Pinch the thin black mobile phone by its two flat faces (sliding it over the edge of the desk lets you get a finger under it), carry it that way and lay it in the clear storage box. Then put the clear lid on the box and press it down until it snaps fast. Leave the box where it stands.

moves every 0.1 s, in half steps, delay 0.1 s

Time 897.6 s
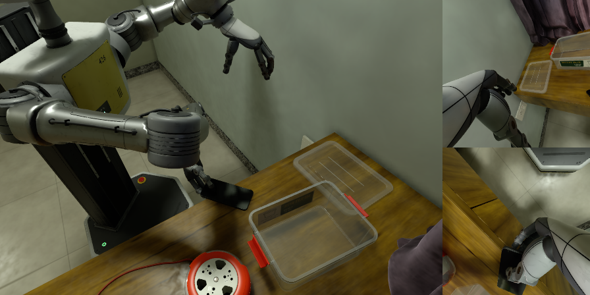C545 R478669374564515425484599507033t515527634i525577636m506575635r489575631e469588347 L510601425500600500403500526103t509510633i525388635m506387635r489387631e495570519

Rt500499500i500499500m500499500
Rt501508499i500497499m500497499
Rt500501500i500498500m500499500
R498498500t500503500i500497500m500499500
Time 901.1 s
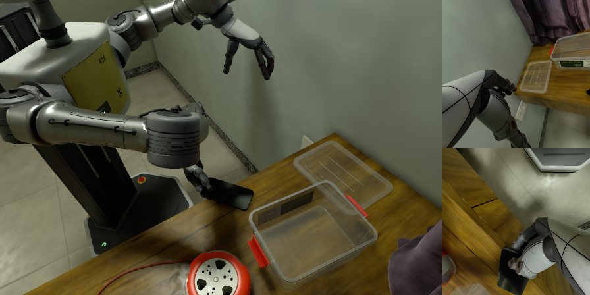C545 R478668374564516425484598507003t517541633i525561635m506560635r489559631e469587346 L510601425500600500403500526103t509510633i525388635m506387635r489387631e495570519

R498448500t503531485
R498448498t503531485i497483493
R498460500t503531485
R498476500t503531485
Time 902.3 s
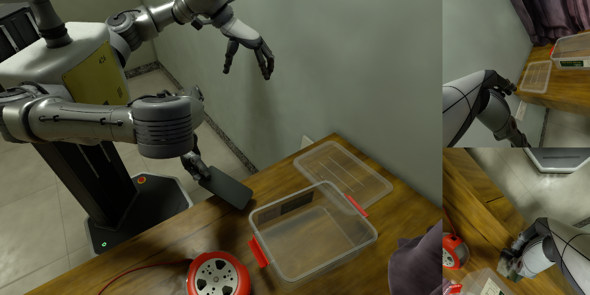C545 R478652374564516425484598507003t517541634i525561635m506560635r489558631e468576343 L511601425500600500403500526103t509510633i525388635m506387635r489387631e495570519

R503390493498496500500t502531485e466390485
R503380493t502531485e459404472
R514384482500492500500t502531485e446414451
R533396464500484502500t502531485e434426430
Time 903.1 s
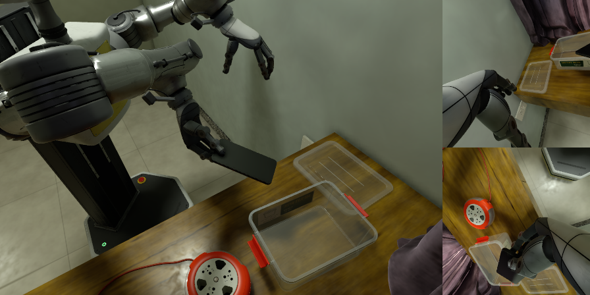C545 R493616360579520443477597501003t517541634i525561635m506560635r489558631e445544322 L510601425500600500403500526103t509510633i525388635m506387635r489387631e495570519

R587500409497456507500t502531485
R586498410498456510500t502531484
R586498412498456510500t502531484e438528439
R586500410499456508500t502531485e448528451
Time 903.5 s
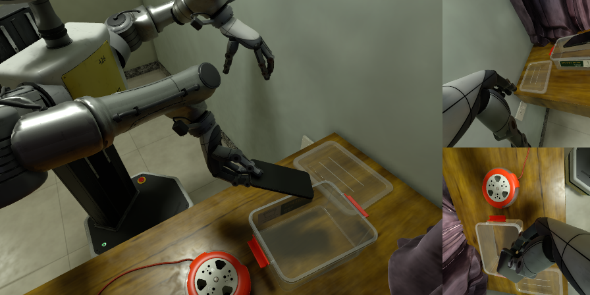C545 R515616340593527474470595491003t517541633i525561635m506560635r489558631e425551299 L510601425500600500403500526103t509510633i525388635m506387635r489387631e495570519

R588502411497456507500t502531485
R590502411496456509500t502531485
R582508430495464517500t501532485
R568520462488476530500t501532485
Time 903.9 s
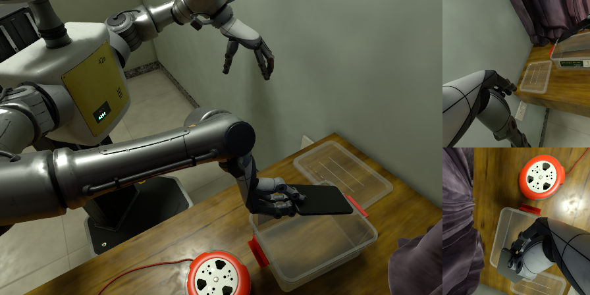C545 R533617322593536501465591479003t517541633i525561635m506560635r489558631e422558294 L510601425500600500403500526103t509510633i525388635m506387635r489387631e495570519

R556532494484488540500t501531485
R546540515481496545500t501531485
R537550521482500541500t501532485
R531558520483502534500t501532485
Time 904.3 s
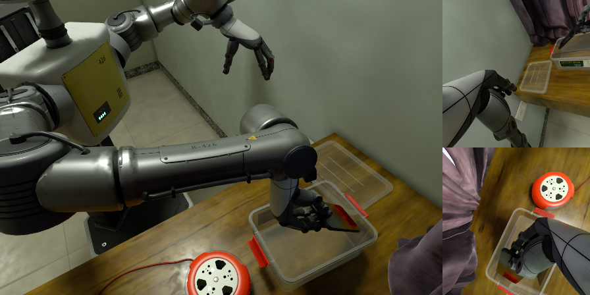C545 R543627322578563501441573466004t517541633i525561635m506560635r489558631e441562307 L511601425500600500403500526103t509510633i525388635m506387635r489387631e495570519

R520558514487502524500t501532485
R509546508494500511500t501532485
R499536504499502504500t501532485
R490532498501504504500t501532485
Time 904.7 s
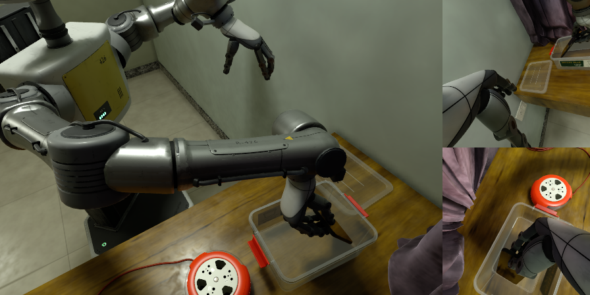C545 R546638324569572497432564463004t517541634i525561635m506560635r489558631e450568314 L510601425500600500403500526103t509510633i525388635m506387635r489387631e495570519

R484528497500506508500t501532485
R479526494502508513500t501532485
R475524491501508515500t501531485i496483492
R476526489500504512500t501531485
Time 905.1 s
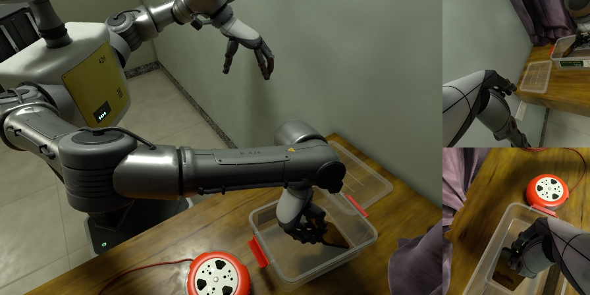C545 R542644322563578494425558467003t517542633i525562635m506560635r488559631e451571315 L510601425500600500403500526103t509510633i525388635m506387635r489387631e495570519

R477524492499502508500t500530486i497481491
R479522492499500506500t500528487i498478491m500487494
R485516495499500506500t499527487i498477490m500487493
Rt499527487r500494498
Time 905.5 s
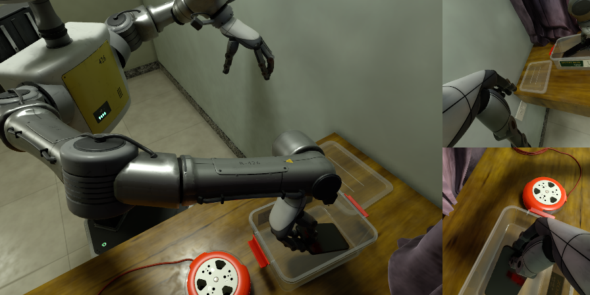C545 R538649321559580493423555467003t518544632i522565636m506561636r488559632e450572313 L510601425500600500403500526103t509510633i525388635m506387635r489387631e495570519

R496500499t499526487i500476489
Rt499526488m499486492
Rt498526488
R498500502499500504500t499513495i502486495m500493497r500498499
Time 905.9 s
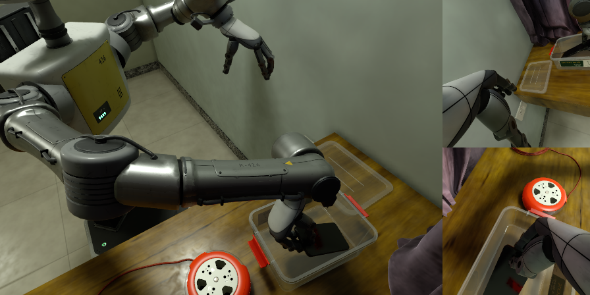C545 R538650321559581493422554467002t518544632i520564636m506560636r488557631e450573313 L510601425500600500403500526103t509510633i525388635m506387635r489387631e495570519

R500502502t500501500i501500500m501500500r500501500
R502506502497500506500t500499500i501501500m500501500r500501500
R502512502497500506500r500500499
R503514505497500506500t500499500i500500499m500500499r500500499
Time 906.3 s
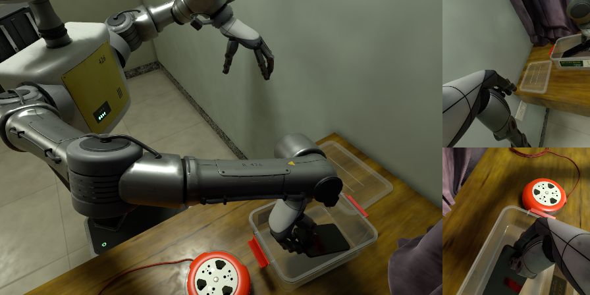C545 R538652321556582492421551467007t517543632i521567636m506563637r488561632e452574315 L510601425500600500403500526103t509510633i525388635m506387635r489387631e495570519

R503514505497500507500t500499500m500500499r500500499
R506514503496500509500t499494500i499503499m500504499r500504499
R506516503496500509500t498487502i501506500m500510499r501511499
R505516505497500507500t497481502i502510499m500512498r501512499
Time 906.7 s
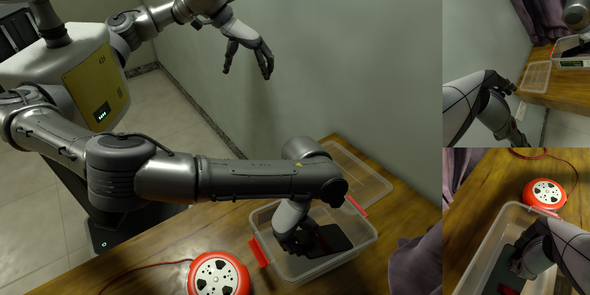C545 R540655321551585490418545465016t517537632i521572636m506568636r488565631e456577320 L510601425500600500403500526103t509510633i525388635m506387635r489387631e495570519

R501516504497500507500t497482501i504512499m500510499r501515500
R498514502497500507500t498487500i503514498m500510500r500512500
R494514499497500506500t498490500i503515498m500510500r500512500
R492512499497500504500t499493500i503514498m500510500r500509500
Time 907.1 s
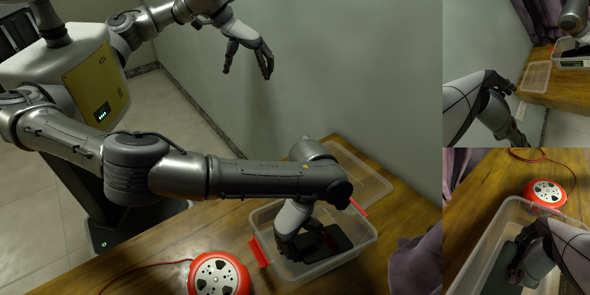C545 R540659321547588488416540464051t513519634i525589634m507581635r489582631e459581323 L510601425500600500403500526103t509510633i525388635m506387635r489387631e495570519

R492508499497500504500i502509499m500506500
R492504499497500504500i500499501m500503500
R491500496i498493502m500501500
R489498496i498491502m500501500
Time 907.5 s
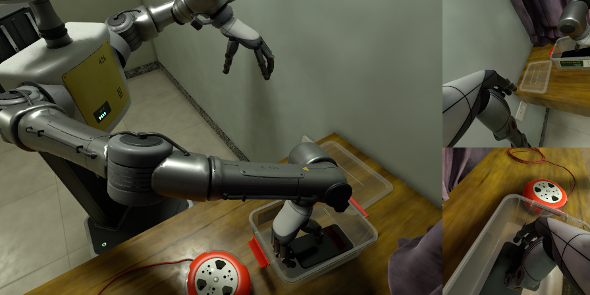C545 R538661321545589487415538464061t513514634i526593634m506588635r489588631e459581324 L510601425500600500403500526103t509510633i525388635m506387635r489387631e495570519

R487496495
R487494495
R490492498m500499500
R494482499
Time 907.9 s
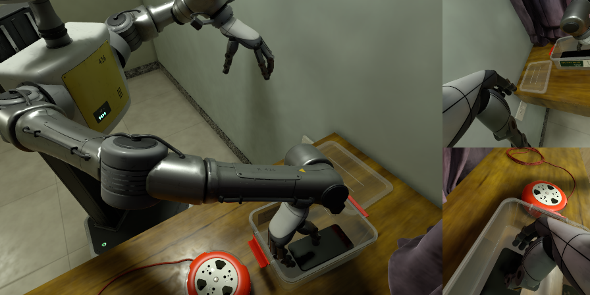C545 R536660320545588487415538464058t513514634i525588635m506589635r489588631e457580321 L510601425500600500403500526103t509510633i525388635m506387635r489387631e495570519

R498468502
R500450502500500498500e501472506
R500436502499500494500
R499416504495500485500
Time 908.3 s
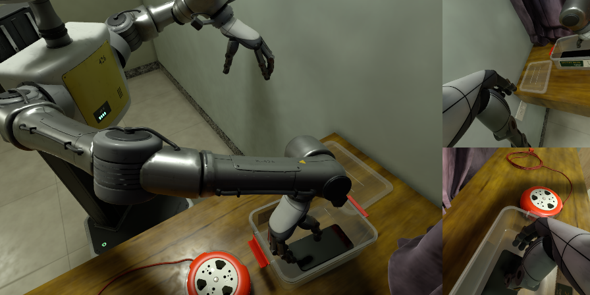C545 R537653320546588487415539464058t513514634i525588635m506588635r489588631e457576321 L510601425500600500403500526103t509510633i525388635m506387635r489387631e495570519

R497400504492502476500
R497388504491502474500
R495386503492500476500
R480398500495500485500
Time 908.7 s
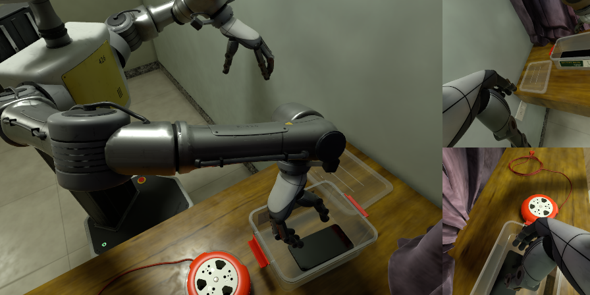C545 R537628320561577481424552461058t513514634i525588635m506588635r489588631e448558316 L510601425500600500403500526103t509510633i525388635m506387635r489387631e495570519

R452416495497500493500
R422442491
R398468489
R387484487
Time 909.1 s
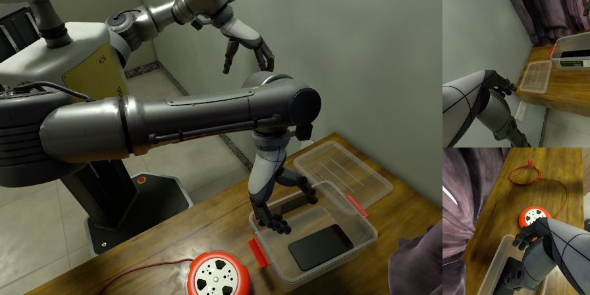C545 R525615319564574480426554460058t513514634i525587635m506588635r489588631e439550311 L510601425500600500403500526103t509510633i525388635m506387635r489387631e495570519

R383490486e418480450
R385490486e417482456
R385490486e416490458
R385492486e414496459
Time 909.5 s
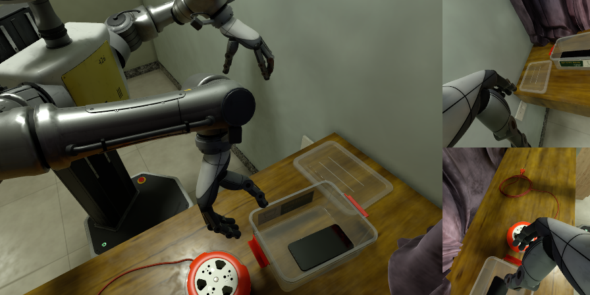C545 R498612316565574480426554460058t513514634i525587635m506588635r489588631e415544297 L510601425500600500403500526103t509510633i525388635m506387635r489387631e495570519

R384490488e411500463
R388492489e413504467
R398492489
R420494491
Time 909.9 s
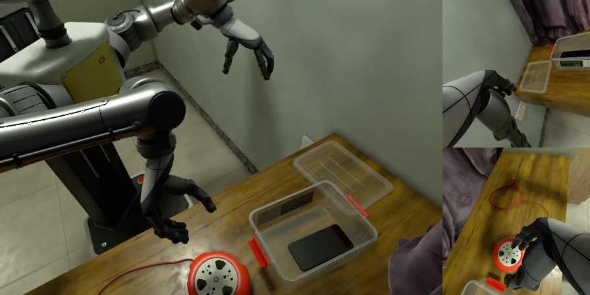C545 R475611313564574480426554460058t513514634i525587635m506588635r489588631e395545290 L510601425500600500403500526103t509510633i525388635m506387635r489387631e495570519

R446494494
R470498498
hold
hold
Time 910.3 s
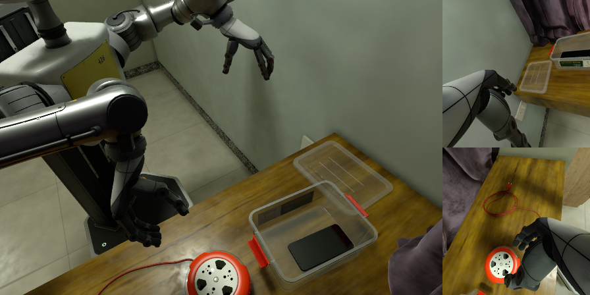C545 R467610313564574481425554460058t513514634i525587635m506588635r489588631e388546288 L510601425500600500403500526103t509510633i525388635m506387635r489387631e496570519

R498498502
hold
L498496502
L503496496498504498500
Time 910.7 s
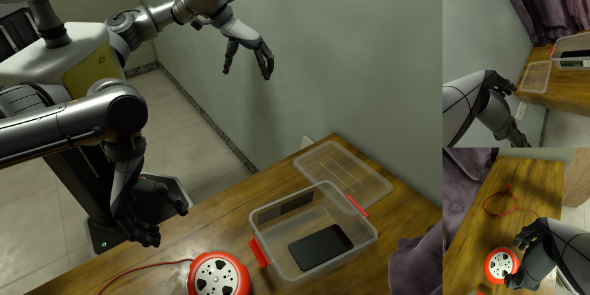C545 R467610313564575480425553461058t513514634i525587635m506588635r489588631e388546288 L510600425500600500403500526103t509510633i525388635m506387635r489387631e496570519

R500498502 L513494486497508493500
L523490476496514489500e503504493
L531484467495520483500e503502493
L538478458496526477500e505502487
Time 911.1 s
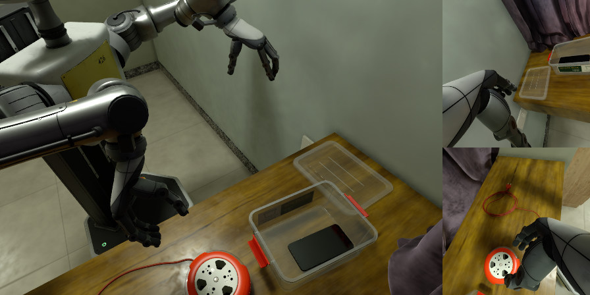C545 R467610313563575480425553461058t513514634i525587635m506588635r489588631e388546288 L515599420507600497407508535103t509510633i525388635m507387635r489387631e496570518

L548472450495532471500e507508485
L556466443497538461500e507510485
L563460439501544451500e507510483
L563456435507548442500e508510479
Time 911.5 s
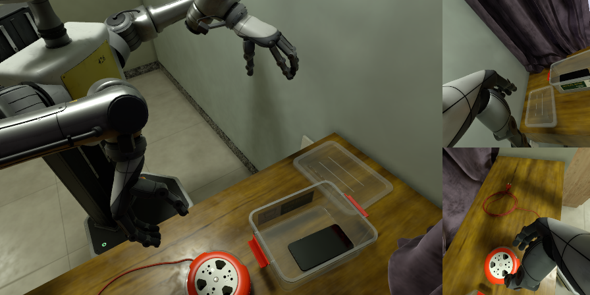C545 R467610313563575480425553461058t513514634i525587635m506588635r489588631e388546288 L528592407532594492425530559103t509510633i525388635m507387635r489387631e497571514

L562450432513550431500e510514480
L558448432521552421500e510516478
L550450430532554408500e511518476
L538456430540556398500e509516473
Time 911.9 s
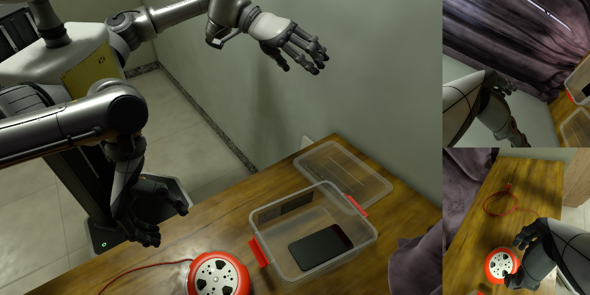C545 R467610313563575480425553461058t513514634i525587635m506588635r489588631e388546288 L543580392574566485476546585103t509510633i525388635m506387635r489387631e499572509

L520466426549556391500e509516473
L504482425559554383500
L488502424566552378500
L477528428571552375500
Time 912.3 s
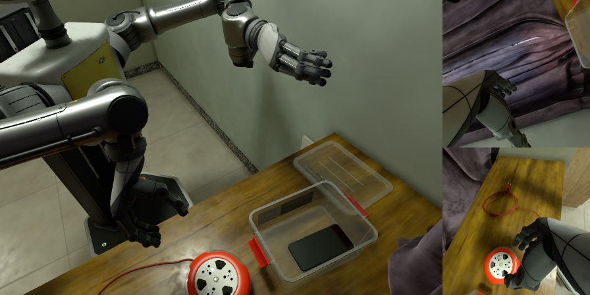C545 R467610312563575480425553461058t513514634i525587635m506588635r489588631e388546288 L545573375593501464536499593103t509510633i525388635m506387635r489387631e501574503

L468550433573550373500
L464566442575548374500
L456570451577550372500
L449566460580552367500
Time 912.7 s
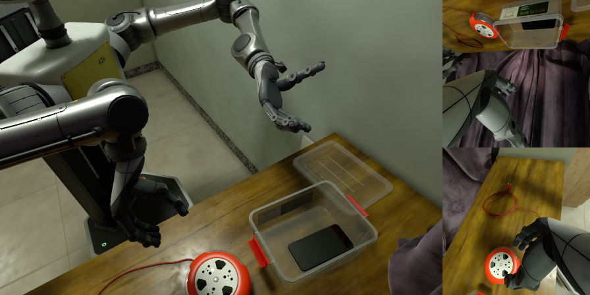C545 R467610312563575480425553461058t513514634i525587635m506588635r489588631e388546288 L536584360550459423523421557103t509510633i525388635m506387635r489387631e502575496

L449568470579554364500
L460572484580556369500e498476465
L481580503580554377500e499486471
L508580522581550385500e497482471
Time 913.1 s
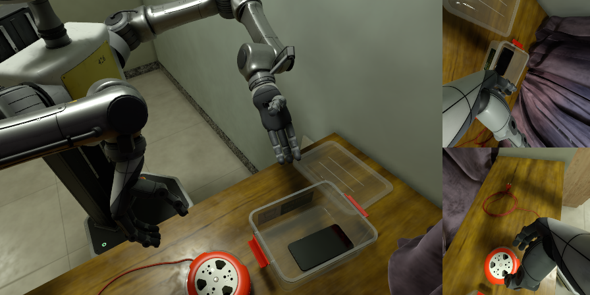C545 R467610312563575480425553461058t513514634i525587635m506588635r489588631e388546288 L526602355485497401447416510103t509510633i525388635m506387635r489387631e501568490

L532576537579548395500e495476471
L548564548577542407500e495478473
L559550556575536416500e497484473
L568536560571528428500e497486475
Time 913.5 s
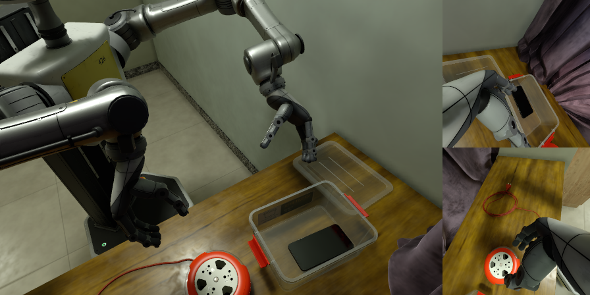C545 R467610312563575480425553461058t513514634i525587635m506588635r489588631e388546288 L535620365478564426405470502103t509510633i525388635m506387635r489387631e500564486

L570520560565522437500e495480475
L565508557559518448500e494482477
L555498551551514459500e495488481
L545492543541508467500e497494485
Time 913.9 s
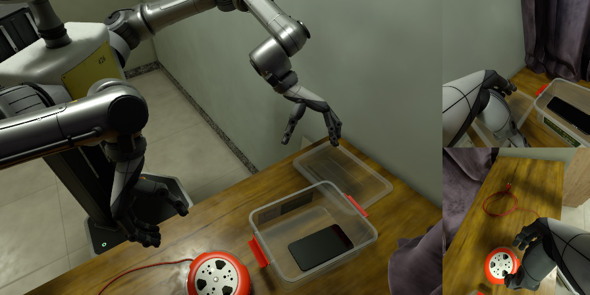C545 R467610312563575480425553461058t513514634i525587635m506588635r489588631e388546288 L551624378502593463401507511103t509510633i525388635m506387635r489387631e499560482

L532492535531506477500e498496487
L520492522519504485500e500498490
L510494512510502492500e501504492
Le501504494
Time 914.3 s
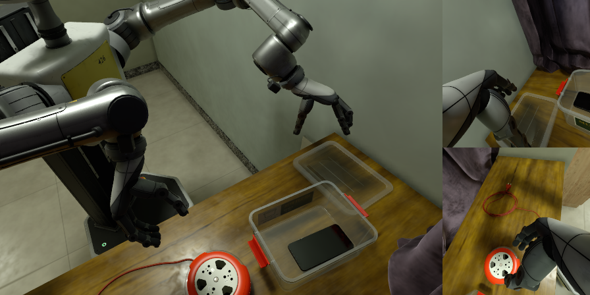C545 R467610312563575480425553461058t513514634i525587635m506588635r489588631e388546288 L557623384514597478403517516103t509510633i525388635m507387635r489387631e499559481

hold
hold
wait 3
L495496503
L495496505
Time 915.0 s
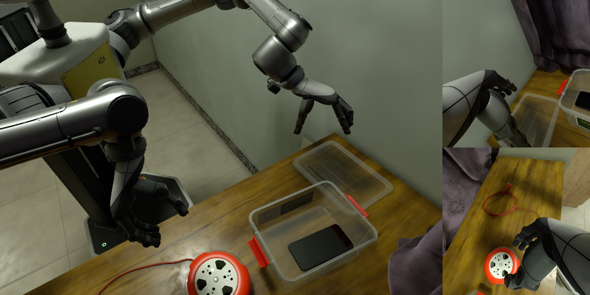C545 R467610312563575480425553461058t513514634i525587635m506588635r489588631e388546288 L557623384514597478403517516103t509510633i525388635m506387635r489387631e499558481

hold
hold
hold
Lt501493501i501492497m500486497r498485495
Lt502485502i501493497m499485496r497486495
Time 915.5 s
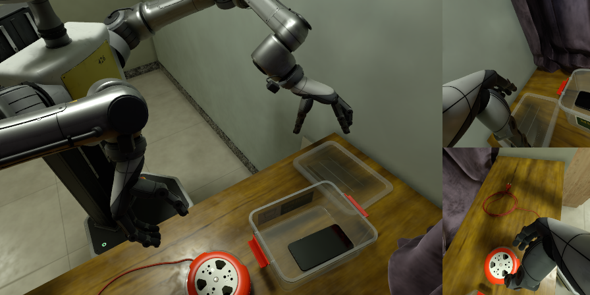C545 R467610312563575480425553461058t513514634i525587635m506588635r489588631e388546288 L557622384514597478403517516103t509510633i525387635m507387635r489386631e499558481

Lt505468504i501493498m499485496r497486494
Lt505467501i500492496m499489496r498488494
Lt506464496i500491495m500492498
Lt507464492i500494497m500494499
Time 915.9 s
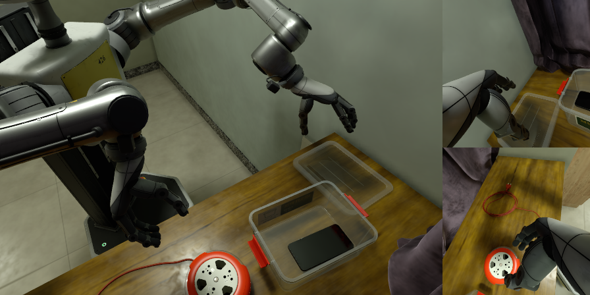C545 R467610312563575480425553461058t513514634i525587635m506588635r489588631e388546288 L557622384514597478403517516087t514477637i526378631m506368630r485367624e499558481

Lt507466488i501494497m500496500
Lt506470485i501494497m500495499
Lt506472482i501494497m500495499
Lt506475479i500494497
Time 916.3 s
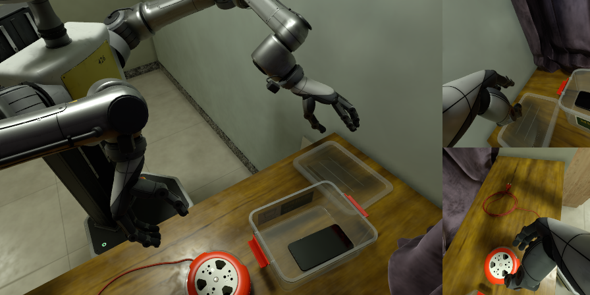C545 R467610312563575480425553461058t513514634i525587635m506588635r489588631e388546288 L557622384514597478403517516053t522436622i526371628m506361629r485364622e499558481

Lt506479477i500494496
Lt504486481
L498500502i500497498
L498516502
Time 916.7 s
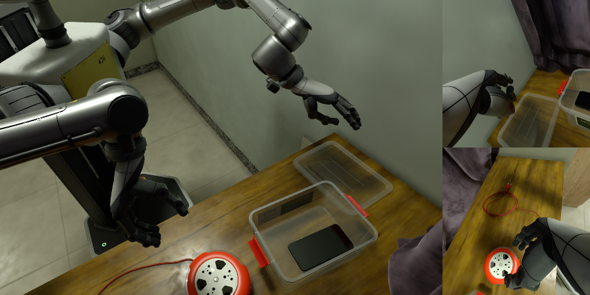C545 R467610312563575480425553461058t513514634i525587635m506588635r489588631e388546288 L557622384514597478403517516033t528411597i526365623m506359629r485364622e499558481

L497538504
L499564504
L500582502
L498592502500498500500
